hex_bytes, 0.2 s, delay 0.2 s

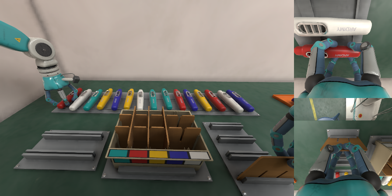R 268 196 96, -1 100 -8, -69 5 72, 6, tips 0 -8 124, 8 0 124, 0 12 124, -12 0 124. L -360 272 380, 0 100 0, 69 0 -73, 35, tips 0 23 122, 27 0 122, 0 -25 122, -24 0 122. Base. Head 0 34. Camera 294, 0 56 83, 100 0 0

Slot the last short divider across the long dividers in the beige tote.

8087FA77D81F81E801FFF80086D7A775A80077580075F7838A2800782800800800800800800D64800800800800800800800800800800800800800800800800800
